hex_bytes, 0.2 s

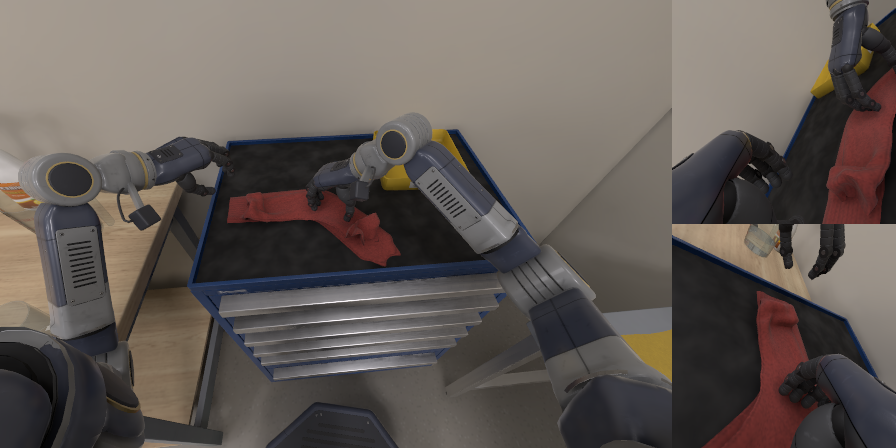R -11 443 410, -3 100 1, -90 -3 44, 62, tips 15 8 125, 21 85 126, 4 85 126, -12 86 122, -28 88 109. L -237 372 426, 15 88 45, -65 43 -63, 36, tips 15 -21 124, 21 -73 125, 4 -73 126, -13 -73 122, -28 -75 109. Base. Head 7 50. Camera 662, 0 77 64, 100 0 0

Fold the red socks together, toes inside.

80180080F80080080073D80283E8008017CA8008007B98027FF7BD80080A7BE8048008008008008008009FC800800800800800800800800800800800800800800800800800800800800
